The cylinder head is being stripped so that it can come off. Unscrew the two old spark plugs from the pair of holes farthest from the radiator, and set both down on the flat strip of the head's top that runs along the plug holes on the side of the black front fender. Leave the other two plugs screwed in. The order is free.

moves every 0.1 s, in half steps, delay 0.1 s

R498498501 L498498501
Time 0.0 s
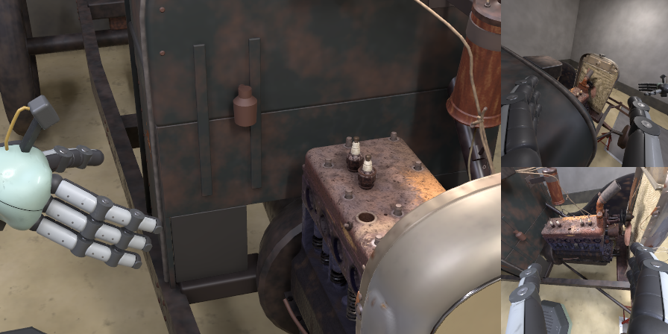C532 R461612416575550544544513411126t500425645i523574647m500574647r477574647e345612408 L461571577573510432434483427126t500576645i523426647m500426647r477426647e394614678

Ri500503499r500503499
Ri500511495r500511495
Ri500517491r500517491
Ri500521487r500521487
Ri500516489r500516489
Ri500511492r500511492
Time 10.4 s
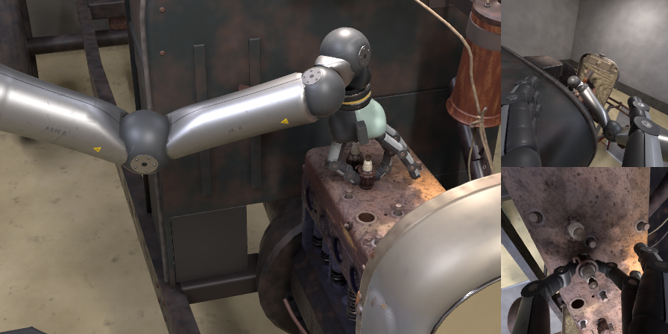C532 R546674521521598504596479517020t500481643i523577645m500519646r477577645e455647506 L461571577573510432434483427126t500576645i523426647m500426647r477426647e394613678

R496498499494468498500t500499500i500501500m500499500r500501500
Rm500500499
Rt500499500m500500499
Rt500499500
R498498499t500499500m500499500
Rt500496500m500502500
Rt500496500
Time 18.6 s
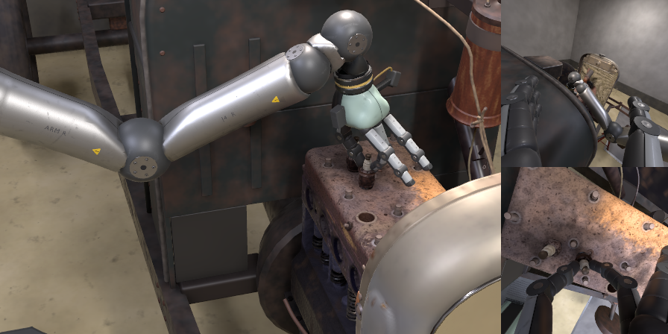C532 R546667522520598504577487437010t500485645i523602629m500513646r477602629e454649505 L461571577573510432434483427126t500576645i523426647m500426647r477426647e393613678

R497498497479396494500t500526485i500494505m500461473r500494505
R497498497479394494500i500494505m500460473r500494505
R497498497479394494500t500523487i500494505r500494505
R497498497479394494500i500493505r500493505e513474506
R496498499479396494500t500523488i500493505m500460472r500493504
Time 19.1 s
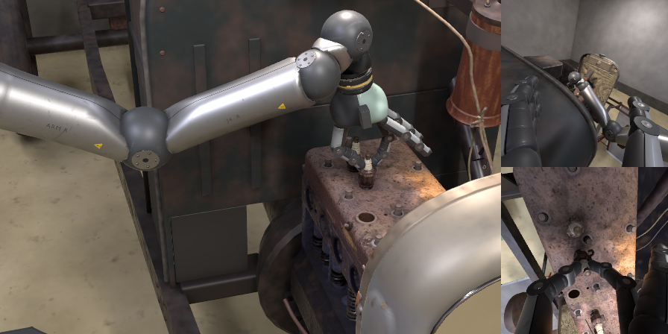C532 R546667522520598505595479523006t500488643i523594636m500512646r477594636e455646507 L461571577573510432434483427126t500576645i523426647m500426647r477426647e393613678

R496498499477396493500i500496503m500459472r500494504
R496498499477394493500i500497502r500494504
R496498499483416495500t500512495i500499500m500477489r500498501
R496498499492456498500t500501500i500501499m500500501r500502498
R496500499502510501500t500500499m500501500
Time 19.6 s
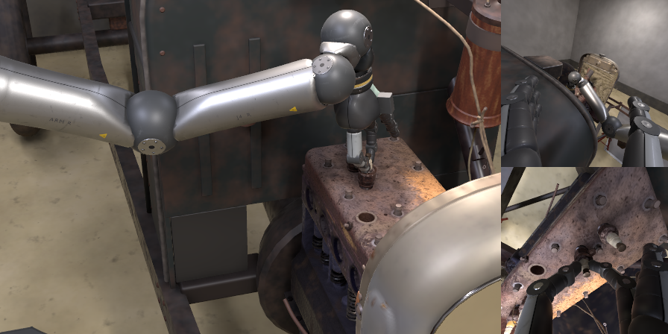C532 R546667521520598505533489594007t500487644i523587641m500512646r477585642e458639509 L461571577573510432434483427126t500576645i523426647m500426647r477426647e394613678

R496500499512564503500t500500499
R496500499519598505500t500500499m500500499
R499498498522608504500t500499499m500500499r500501500
R499498498522608504500t500497500m500502500
R499498498522608504500t500496500m500502500
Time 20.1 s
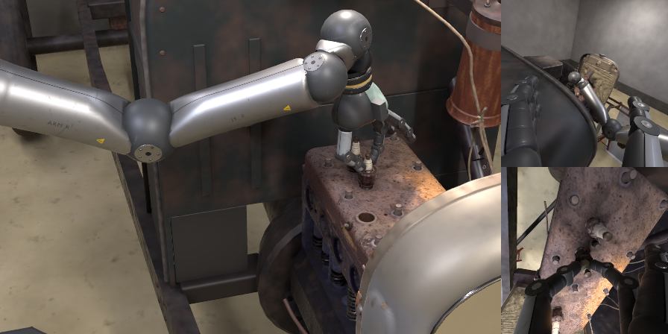C532 R545667522520598504586480548012t500485643i523589640m500515647r477589639e456646508 L461571578573510432434483427126t500576645i523426647m500426647r477426647e393613678

R499498498524608505500t500498500i500501500m500502499
R499498498523608507500i500503498m500502499r500502499
R499498498521604506500t500500502i500513490m500496500r500513490
R499498498522606504500t500501502m500496501
R497498497516582502500
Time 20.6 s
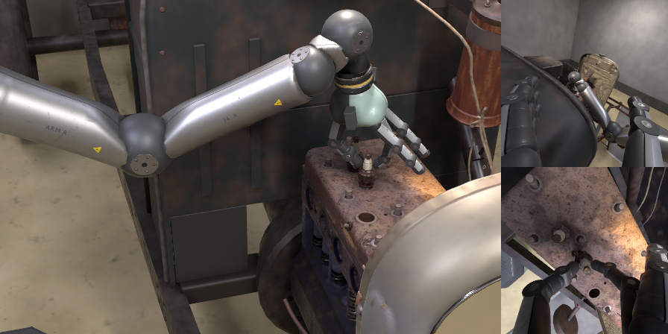C532 R545667521520598504585485449015t500483644i523597634m500516646r477596635e454650505 L461571577573510432434483427126t500576645i523426647m500426647r477426647e394613678

R496498499508538502500t500504501m500495500r500504496
R498498499t500505500
R498498499500500500500t500505498m500491496
R498498499494476498500t500514493i500497502m500476488r500496504
R498498499487434496500t500522488i500494505m500464478r500494505
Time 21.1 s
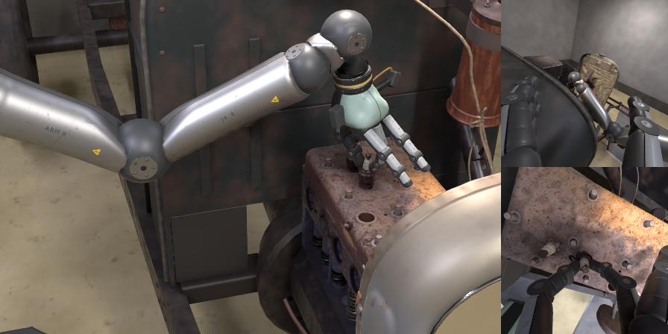C532 R545667521520598504567490427010t500485645i523602630m500513647r477602629e454650504 L461571577573510432434483427126t500576645i523426647m500426647r477426647e394613678

R498498499481404495500t500521489i500494505m500467480r500494505
R498496501479394494500t500522489i500494505m500465479r500494505
R498496501479394494500t500522488i500494505m500464477r500493505
R496496501479394494500t500522488i500493505m500462476e511476512
R496496501479394494500i500494504m500463476r500493504
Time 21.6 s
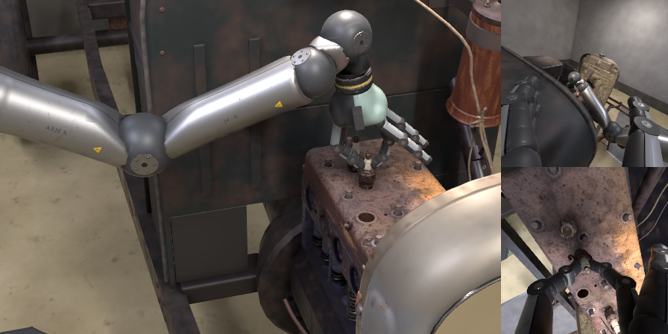C532 R546667521520598504598480502007t500488644i523594636m500512647r477594636e455648506 L461571577573510432434483427126t500576645i523426647m500426647r477426647e394613678

R495496503479394494500t500521489m500462476r500493504
R495496503479394494500i500496502m500462475r500493504
R493498502479396494500i500496502r500493504
R493498502482418497500t500511495i500499501m500479490r500499501
R493498502490456499500t500501500i500503499m500499500r500504498
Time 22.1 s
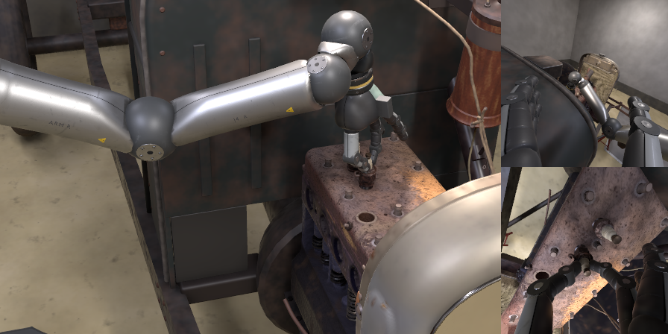C532 R546667521521598505542486590007t500488644i523586642m500512647r477583643e458641509 L461571577573510432434483427126t500576645i523426647m500426647r477426647e393613678

R491498502502508501500t500500499m500501500
R492498500513564504500t500500499
R496500501519598505500t500500499m500500499
R498500499521610506500t500499500m500500499
R498500499523610507500t500496500m500503500
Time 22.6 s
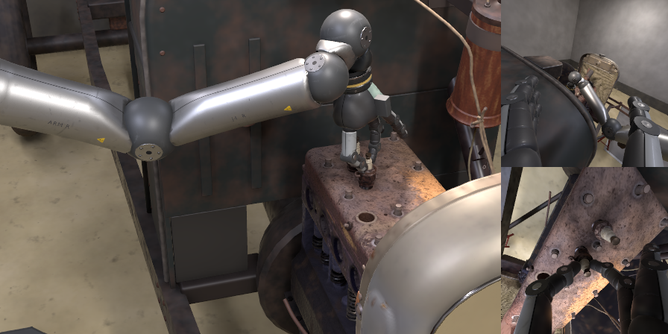C532 R545666521520598505566483573012t500485644i523588641m500515647r477587641e456644509 L461571577573510432434483427126t500576645i523426647m500426647r477426647e393613678

R499500498523608507500m500504500
R497500497523608507500t500496500m500503500
R496500499522608504500t500497500m500501500
R498498499522608504500t500501501i500515488m500495499r500516488
R499498498521608506500m500494500
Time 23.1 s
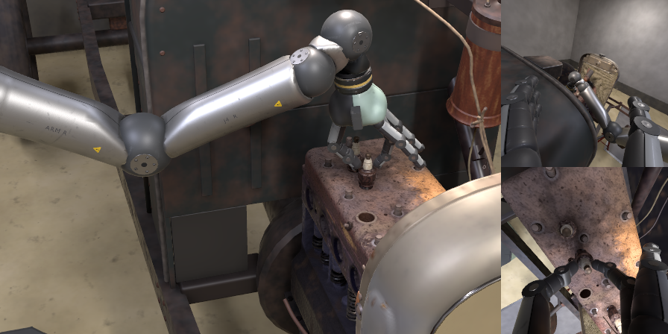C532 R545666522520598505593482467019t500481644i523588641m500518647r477588640e454650505 L461571577573510432434483427126t500576645i523426647m500426647r477426647e394613678

R499498498517582505500
R498500499508540500500t500503501m500495500r500504496
Rt500504501m500500499
Rm500500499
Rt500501500m500497499
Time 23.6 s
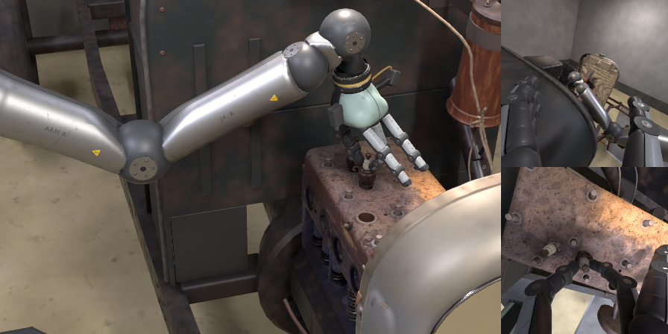C532 R545666522521598505566490426013t500483645i523600632m500514647r477602630e454650504 L461571577573510432434483427126t500576645i523426647m500426647r477426647e394613678

R501502498494474498500t500511495i500501499m500479492r500498502
R501502498487432496500t500521489i500498502m500465481r500495504
R501502498481402495500t500528484i500495504m500458471r500494505e506484514
R498500501477392493500t500524486i500493505m500461473r500494505
R498500501477390493500t500523487i500493505m500461474r500494505
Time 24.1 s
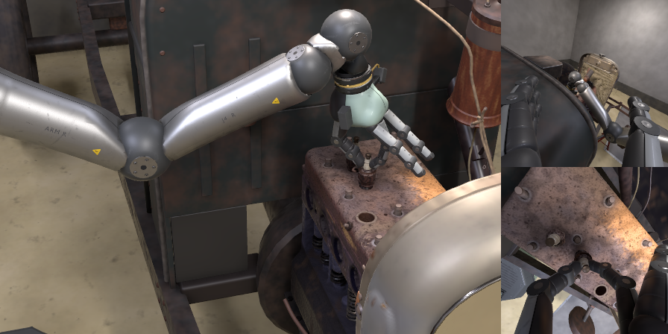C532 R545666521520598505594482470006t500488643i523596635m500511646r477598633e455648506 L461571577573510432434483427126t500576645i523426647m500426647r477426647e394613678

R498500501477392493500i500493505r500493505
R496500501479392494500t500523488i500493504m500460473r500493504
R495500503478392496500i500494504m500459472r500493504
R495500503476392495500i500495503m500459472r500493504
R493500502477392493500i500495503m500460473r500493504
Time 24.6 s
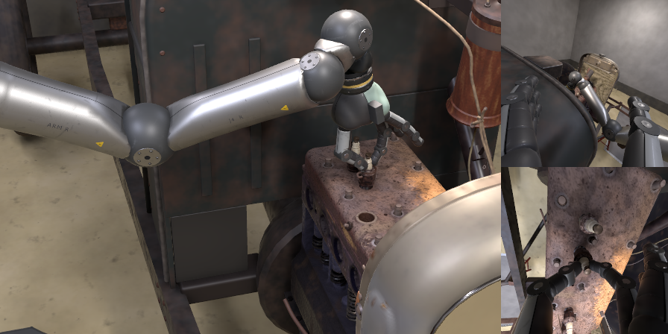C532 R546666521520598505579481558006t500488643i523587641m500512646r477588639e456644508 L461571577573510432434483427126t500576645i523426647m500426647r477426647e394613678

R491500502483414495500t500512495i500498501m500477489r500498501
R491500502490454497500t500500499i500502499m500499500r500504498
R491500502502508501500t500499500m500501500r500505497
R492500500513562506500i500503498
R496500501519596507500m500500499e494514492
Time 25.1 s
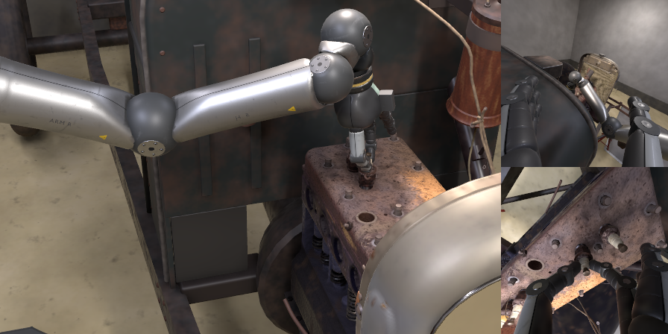C532 R546666521521598505538487592010t500486643i523586642m500514647r477587640e457641509 L461571577573510432434483427126t500576645i523426647m500426647r477426647e393613678

R498498499521606506500t500499499
R499498498522608504500t500496500m500502500
R499498498522606504500t500496500m500503500
R499496498521606506500t500497500
R499496498523606507500t500499500i500504498m500502499r500503498
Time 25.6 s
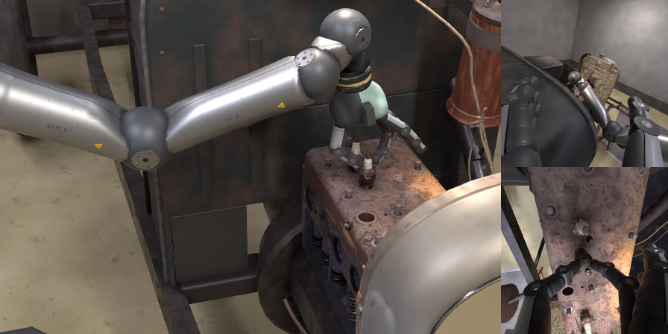C532 R545666522521598505596479518015t500484643i523587641m500516647r477588639e455647507 L461571577573510432434483427126t500576645i523426647m500426647r477426647e393613678

R499498498524606505500t500501502i500516488m500495500r500514490
R499498498522606504500m500495500r500514490
R497498497515582504500t500502501
R498498499508538502500t500504500m500495500
R498498499t500501500m500498500
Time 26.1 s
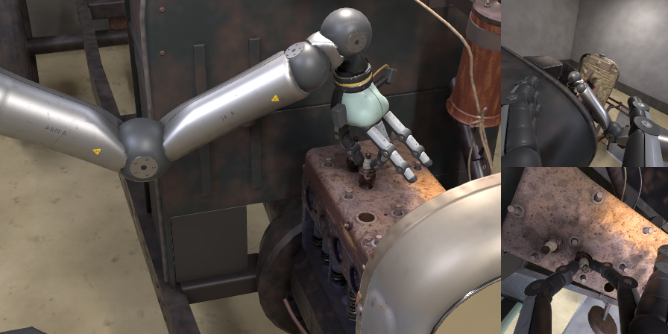C532 R545666521520598504568489427012t500484645i523602630m500514647r477602630e454650504 L461571577573510432434483427126t500576645i523426647m500426647r477426647e393613678

Rt500508497i500498502m500487494r500498501
R498498499494476498500t500518491i500494505m500472484r500495504
R498498499487434496500t500525486m500462475r500494505
R496496499481404495500i500494505r500494505
R496496501479396494500t500525486i500494505m500462474r500494505e506482514
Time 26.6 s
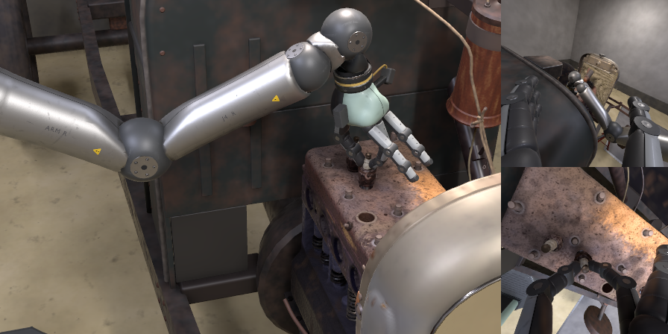C532 R545666521520598504582486444007t500487644i523598633m500511646r477598633e454649505 L461571577573510432434483427126t500576645i523426647m500426647r477426647e393613678

R496496501479394494500i500493505m500461474r500493505
R496496501479394494500i500493505r500493504
R496496501479394494500m500460473r500493504
R496496501479394494500t500523487i500495503r500493504
R495496503479394494500r500493504
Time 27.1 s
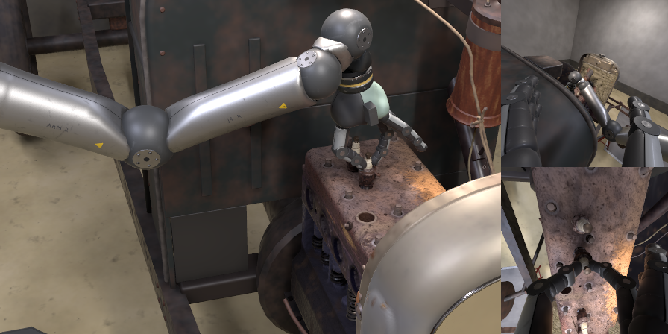C532 R546666521520598505584480550006t500488643i523589640m500512646r477587640e456644508 L461571577573510432434483427126t500576645i523426647m500426647r477426647e393613678

R493496502477394493500r500493504
R493496502483416495500t500512495i500501500m500477489r500499501
R491496502490456497500t500501500i500502499m500499500r500504498
R491496502502510501500t500499500m500501500r500505497e505494497
R494498500513564506500
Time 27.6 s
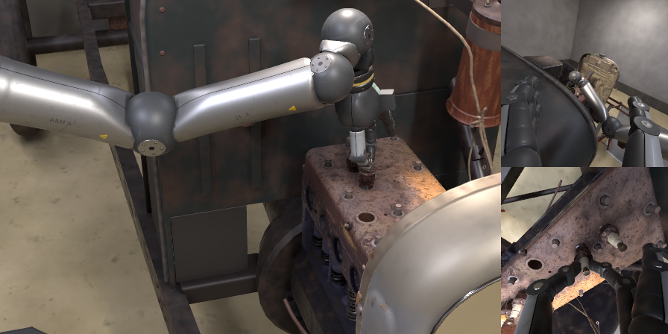C532 R546666521521598505533488594009t500487644i523588641m500513647r477584642e458641509 L461571577573510432434483427126t500576645i523426647m500426647r477426647e393613678

R496500501519598507500t500500499m500500499
R499500498521608506500t500500499
R499500498521608506500t500497499m500503499
R499498498521606506500t500496500
R497498497522606504500t500497500m500503500
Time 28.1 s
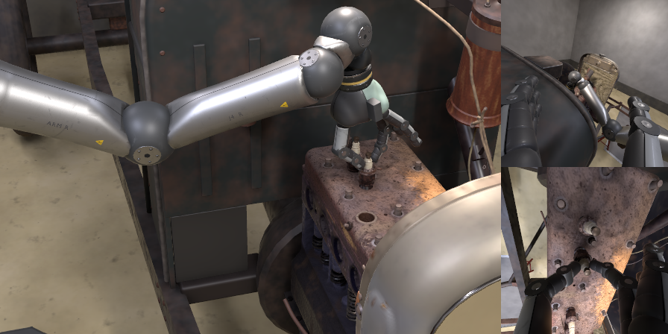C532 R545666522520598504590480538012t500485643i523588641m500515646r477586641e456645508 L461571577573510432434483427126t500576645i523426647m500426647r477426647e393613678

R497498497522608504500i500504497r500504498
R499500498522606504500t500500502i500515488m500497501r500516488
R499498498522606504500t500501502i500514489
R499498498517582505500m500495500
R498498499510540503500t500504501m500494500
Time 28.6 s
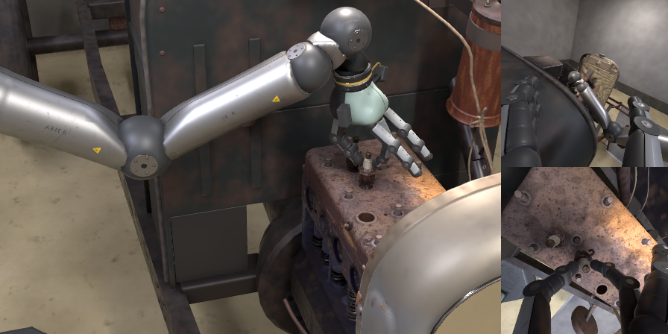C532 R545666521520598504574488434014t500483645i523600631m500515647r477600631e454649504 L461571577573510432434483427126t500576645i523426647m500426647r477426647e393613678

Rt500505500
Rt500502499m500496498
Rt500511495i500497503m500481491r500499502
R498498499494476498500t500518490i500494505m500470482r500496504
R498498499487434496500t500519490m500469482r500494505
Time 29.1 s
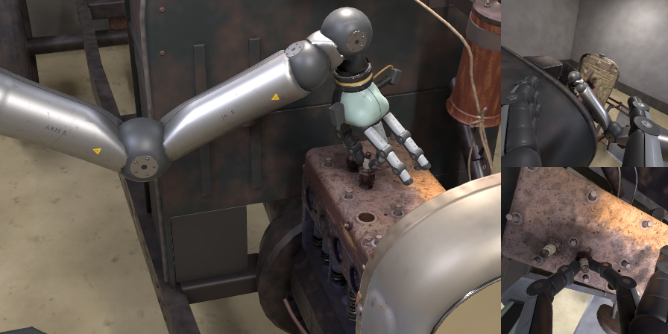C532 R545666521520598505569489428008t500486645i523601630m500512647r477602629e454650504 L461571577573510432434483427126t500576645i523426647m500426647r477426647e393613678

R496496499481404495500t500521489i500494505m500467480r500494505
R496496499479394494500t500522488i500494505m500464477r500494505
R496496501479394494500t500523487i500493505m500462474r500494505e509480513
R496496501479394494500r500493505
R496496501479394494500m500461473r500493505
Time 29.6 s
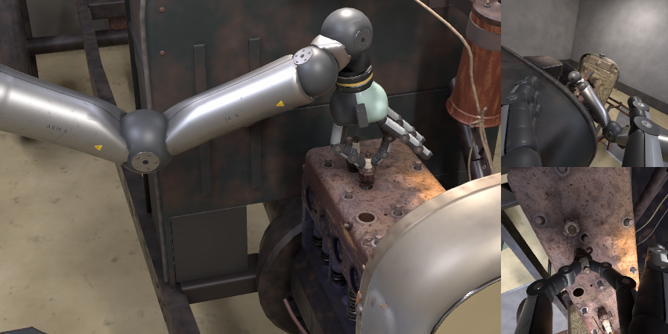C532 R546666521520598505597479512006t500488643i523591639m500512646r477593637e455647507 L461571577573510432434483427126t500576645i523426647m500426647r477426647e393613678

R496496501477394493500i500496503
R493496502477394493500i500495503m500460473r500496502
R493496502479394494500i500496502r500499500
R493496502483418495500t500512495i500500499m500478489e514472502
R491496502490456497500t500501500i500504498m500499500r500502499
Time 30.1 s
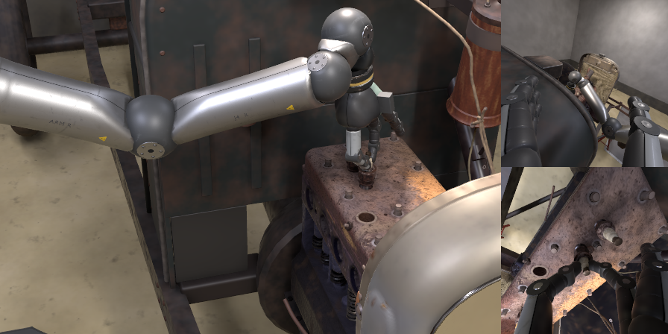C532 R546666521521598505537488592006t500488643i523585642m500512646r477587641e458640509 L461571577573510432434483427126t500576645i523426647m500426647r477426647e393613678

R492496500501508502500t500499500m500501500r500500501
R494498500513564506500r500500501
R496500499521600506500t500500499m500500499r500501500
R497500497521608506500t500499499
R499498498521608506500t500497499m500502499r500501500
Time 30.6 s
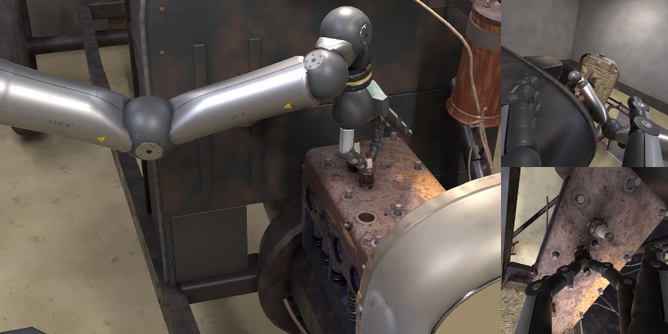C532 R545665522520598505574481565011t500486643i523589640m500515647r477589640e457643509 L461571577573510432434483427126t500576645i523426647m500426647r477426647e393613678

R499498498522608504500t500497500m500502499
R499500498522606504500t500498500
R499498498524606505500t500500501m500501500
R497498497524606505500t500499502i500514489m500497501r500514489
R499498498521604506500t500501502r500514489
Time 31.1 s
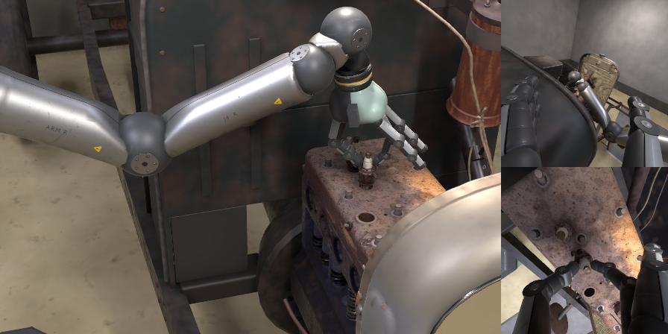C532 R545665521521598505589483457015t500483644i523592638m500516646r477591638e454649506 L461571577573510432434483427126t500576645i523426647m500426647r477426647e394613678

R498498499517582505500t500502501m500496500
R498498499508538502500t500504501m500495500
Rt500505500
R498498499500500500500t500509496i500499501m500484493r500498501
R498498499497478497500t500519490i500496504m500470483r500494505
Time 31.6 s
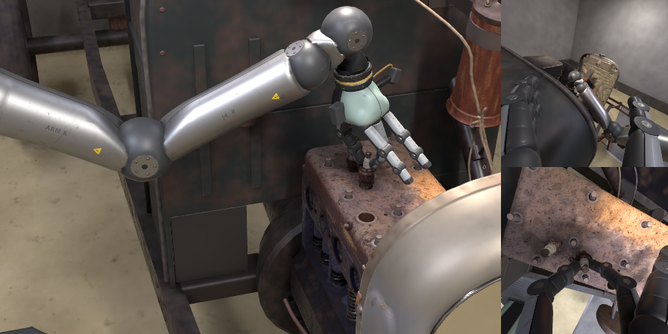C532 R545665522520598505567490427009t500486645i523602629m500513647r477601630e454649504 L461571577573510432434483427126t500576645i523426647m500426647r477426647e394613678

R498498499487434496500t500522487i500492506m500466478r500494505
R496498499481404495500t500519489i500493506m500469481r500494505
R498498499479396494500t500521489i500494505m500466479r500494505
R498496499477394493500t500522488i500493505m500463476r500493505e509476513
R496496499479394494500t500524487i500494504m500461474r500493504
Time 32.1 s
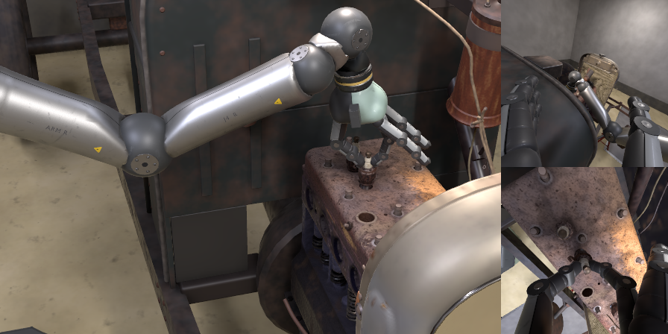C532 R546666521520598504598480501006t500488643i523593637m500512646r477592637e455647507 L461571577573510432434483427126t500576645i523426647m500426647r477426647e394613678

R496496501479394494500m500460473r500493504
R496496501479394494500i500496503r500493504
R496496501479392494500i500495503r500493504
R493496502477394493500i500496502r500493504
R493498502483418495500t500512494i500500499m500478489r500499501
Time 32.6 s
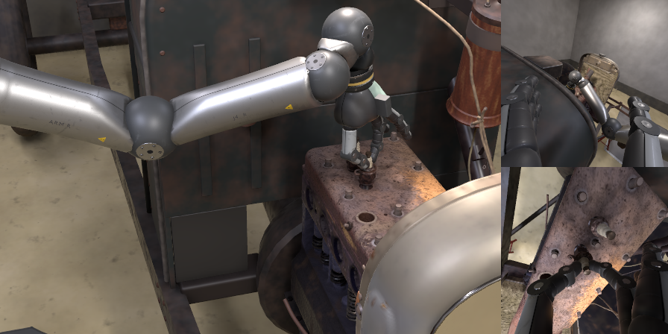C532 R546665521520598505557484581006t500488643i523586642m500512646r477583643e457642509 L461571577573510432434483427126t500576645i523426647m500426647r477426647e393613678

R493498502490456497500t500501500i500504498m500499500r500504498
R494498500502510501500t500499500m500501500
R494498500513566504500
R496500499519598505500t500500499m500500499
R496500499521608506500t500500499m500500499
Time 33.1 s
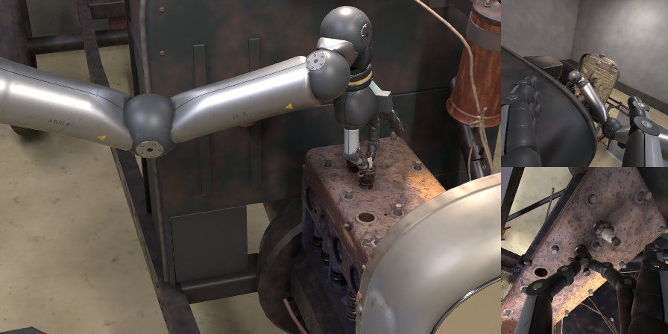C532 R545665522521598505567482572011t500486644i523589640m500514647r477585642e457643509 L461571577573510432434483427126t500576645i523426647m500426647r477426647e393613678

R499498498521608506500t500496500m500503500
R499498498523608507500t500496500m500503500
R499498498524606505500t500497500m500503500
R499498498522606504500i500504497r500508495
R497498497521606506500t500501501i500514489m500496500r500517487
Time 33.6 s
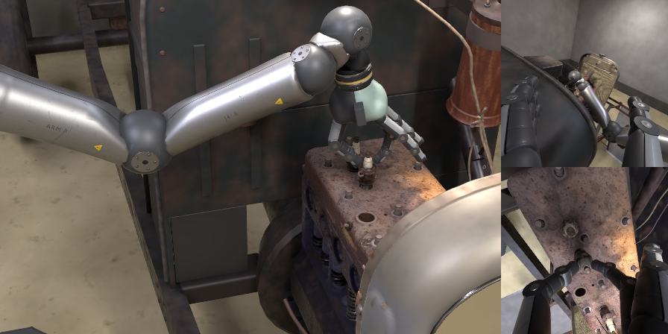C532 R545665522520598505595481477018t500482644i523589640m500518647r477587641e454648506 L461571577573510432434483427126t500576645i523426647m500426647r477426647e394613678

R499498498521606506500t500502501m500495500
R499500498517584505500m500495500r500510492
R498500499508538502500t500503501m500495500
Rt500504501
Rt500504500m500500499
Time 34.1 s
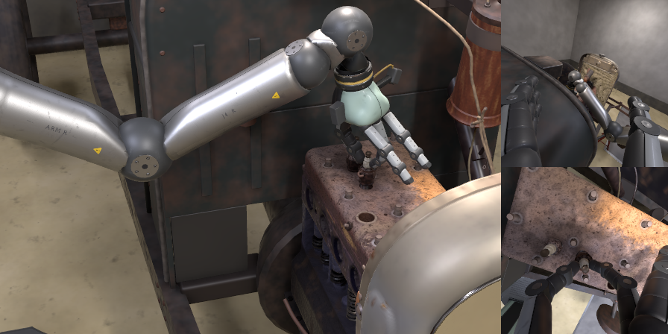C532 R545665522520598504567490427011t500484645i523602630m500513647r477603629e454649504 L461571577573510432434483427126t500576645i523426647m500426647r477426647e394613678

Rt500509496i500499501m500484493r500497502
R498498499494476498500t500518491i500496504m500470484r500494505
R499498498487434496500t500521488i500492507m500465479r500494505
R496496499481404495500r500494505e504486516
R496496499479394494500t500521489i500493505m500466480r500494505
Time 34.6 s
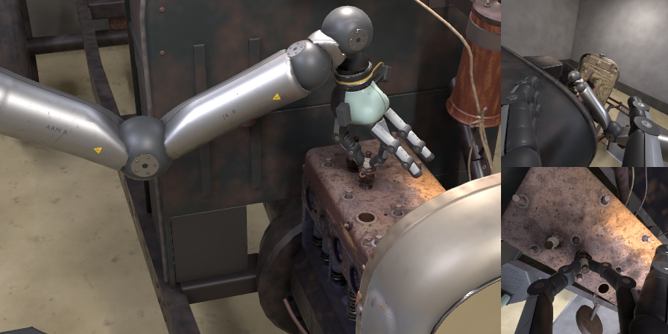C532 R545665521520598504587484453007t500487644i523598634m500512646r477597634e454649505 L461571577573510432434483427126t500576645i523426647m500426647r477426647e394613678

R496496499481394495500i500494505m500465479r500493505
R496496499481394495500t500522489i500495504m500463477r500493504
R496496501479396494500t500521489i500494504r500493504
R496496501479394494500i500496502m500464478r500493504
R496496501479394494500t500520489i500499500r500493504
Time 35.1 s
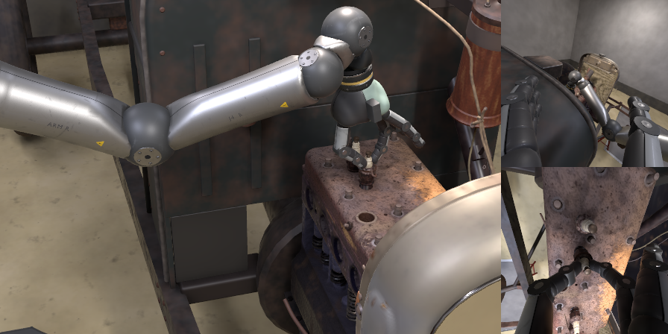C532 R546665521520598505584480551006t500488644i523587641m500512647r477587640e456645508 L461571577573510432434483427126t500576645i523426647m500426647r477426647e393613678

R496496501479396494500t500519490m500465479r500493504
R494498500483416495500t500510496i500503498m500481492r500499501e513472499
R494498500490456497500t500501500i500502499m500500501r500504498
R494498500502510501500t500499500m500501500r500505497
R494498500513566504500
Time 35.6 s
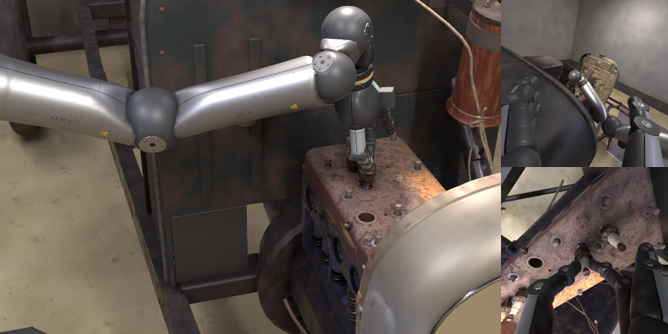C532 R546665521520598505536488592010t500487644i523584643m500514648r477585642e458640509 L461571577573510432434483427126t500576645i523426647m500426647r477426647e393613678

R496500501519598505500t500499499m500500499
R498500499521608506500i500502499m500501499r500502499
R499500498523608507500t500495500i500503498m500505499r500503498
R499498498523606507500t500493500i500507495r500509494
R499498498521608506500t500494501i500512491m500503500r500512492
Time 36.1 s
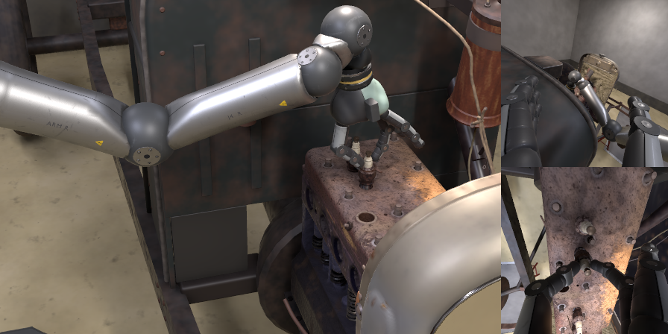C532 R545665522520598505594480528016t500484644i523586642m500517646r477588640e456645508 L461571577573510432434483427126t500576645i523426647m500426647r477426647e393613678

R499498498522606504500t500497501i500510493r500511492
R497498497522606504500t500503501i500514489m500496500r500508493
R497498497521608506500m500495500
R499498498517582505500t500505500m500495500
R498498499508538500500t500505500m500495500
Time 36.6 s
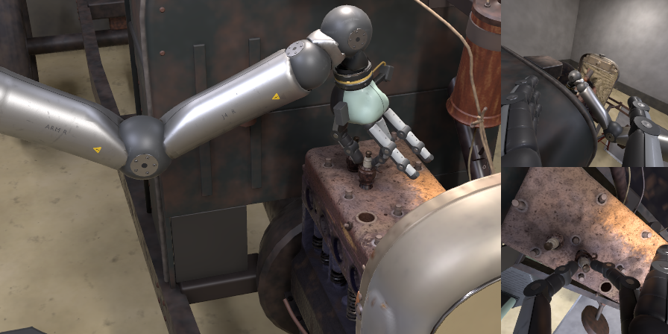C532 R545665521520598505574488433015t500482645i523601631m500516647r477598633e454649505 L461571577573510432434483427126t500576645i523426647m500426647r477426647e393613678

R498498499t500505500m500495500
Rt500503499m500494498r500504496
R498498499494476498500t500513494i500497502m500479490r500502498
R498498499487434496500t500522488i500494505m500467479r500499501
R498498499481404495500t500523487i500494505m500465478r500496503
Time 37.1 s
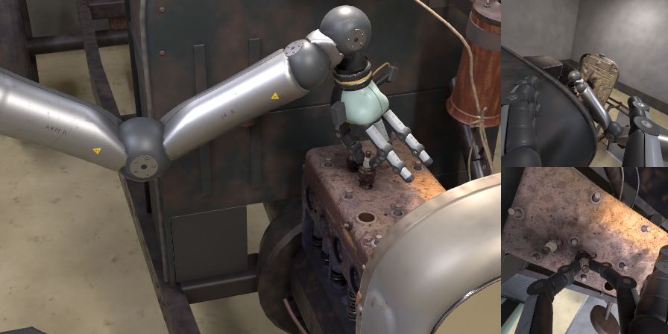C532 R545665521521598504582485444007t500487644i523600632m500512646r477596635e454649505 L461571577573510432434483427126t500576645i523426647m500426647r477426647e393613678

R498496499479396494500t500524487i500494505m500464477r500495503e508482515
R498496499479394494500t500525486i500494505m500462475r500495504
R496496501479394494500i500493505m500461474r500493504
R496496501477394493500i500493505r500493504
R496496501477394493500
